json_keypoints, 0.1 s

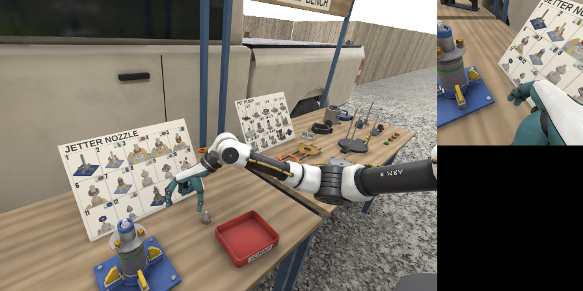R 542 -403 909, 6 41 -91, 99 -15 0, 79, tips 15 0 124, 23 94 126, 6 94 126, -10 40 66, -21 39 59. Base. Camera 436 79 1377, 2 -88 -47, -100 -5 5
{"arm": {"points": [534.5, -451.9, 1018.4, 493.3, -395.1, 909.1, 591.2, -410.4, 909.2], "thumb": [14.6, -0.4, 124.0], "index": [23.4, 93.7, 125.6], "middle": [6.2, 93.6, 125.5], "ring": [-10.2, 39.7, 65.8], "little": [-21.3, 39.1, 59.2]}, "base": [0.0, 0.0, 0.000]}

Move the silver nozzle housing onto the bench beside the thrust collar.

{"arm": {"points": [547.4, -451.0, 1017.8, 507.5, -384.6, 913.6, 605.6, -399.1, 914.0], "thumb": [14.6, -0.3, 124.0], "index": [23.4, 94.3, 125.8], "middle": [6.2, 93.9, 125.8], "ring": [-10.1, 39.7, 66.0], "little": [-20.8, 39.4, 58.7]}, "base": [0.0, -0.1, 0.000]}
